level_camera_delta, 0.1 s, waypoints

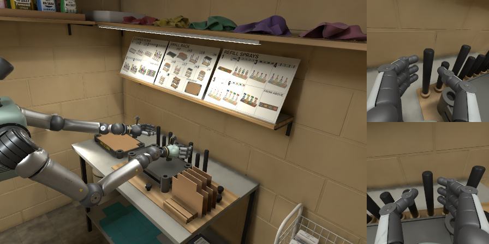R 55 670 1268, 74 17 65, 66 0 -76, 40, tips 0 -30 145, 23 28 147, 0 28 147, -23 28 147. L -161 671 1492, 92 17 36, 37 0 -93, 40, tips 0 30 145, 23 -28 147, 0 -28 147, -23 -28 147. Base. Camera 1619, 2 37 93, 100 -6 0

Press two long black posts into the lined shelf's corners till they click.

R513504512499499501500t500500500i500500500m500500500r500500500 L516504507501500501501t500500500i500500500m500500500r500500500 B500500499
